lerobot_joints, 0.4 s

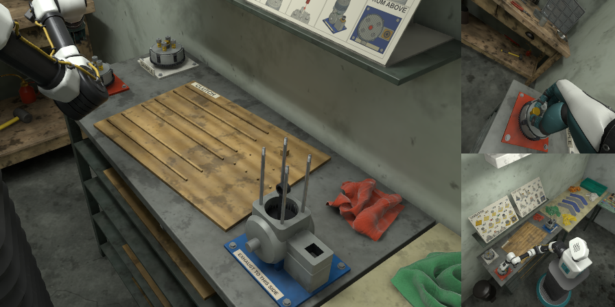R joints 14 33 103 32 -77 4, 501 -384 134, 0 0 -100, 100 5 0, 5, tips 15 33 123, 16 61 124, 7 45 62, -10 43 56, -22 42 51. Torso joints 449. Base. Camera -863 -315 759, 73 -31 -61, -39 -92 0
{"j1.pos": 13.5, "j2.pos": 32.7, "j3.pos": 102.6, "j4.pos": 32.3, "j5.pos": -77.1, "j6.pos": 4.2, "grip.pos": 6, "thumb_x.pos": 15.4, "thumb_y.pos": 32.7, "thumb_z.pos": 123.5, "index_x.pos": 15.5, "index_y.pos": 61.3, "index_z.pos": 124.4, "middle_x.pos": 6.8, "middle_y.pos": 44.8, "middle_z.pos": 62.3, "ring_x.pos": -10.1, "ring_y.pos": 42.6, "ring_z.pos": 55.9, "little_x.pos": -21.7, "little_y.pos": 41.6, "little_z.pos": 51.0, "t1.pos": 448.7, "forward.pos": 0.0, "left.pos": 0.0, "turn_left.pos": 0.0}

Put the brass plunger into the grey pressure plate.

{"j1.pos": 21.9, "j2.pos": 36.4, "j3.pos": 86.3, "j4.pos": 44.5, "j5.pos": -72.8, "j6.pos": -14.5, "grip.pos": 0, "thumb_x.pos": 16.3, "thumb_y.pos": 42.3, "thumb_z.pos": 120.7, "index_x.pos": 16.6, "index_y.pos": 53.5, "index_z.pos": 121.8, "middle_x.pos": 6.7, "middle_y.pos": 44.9, "middle_z.pos": 62.2, "ring_x.pos": -10.6, "ring_y.pos": 42.2, "ring_z.pos": 56.4, "little_x.pos": -21.3, "little_y.pos": 41.6, "little_z.pos": 51.0, "t1.pos": 448.7, "forward.pos": 0.0, "left.pos": 0.0, "turn_left.pos": 0.0}
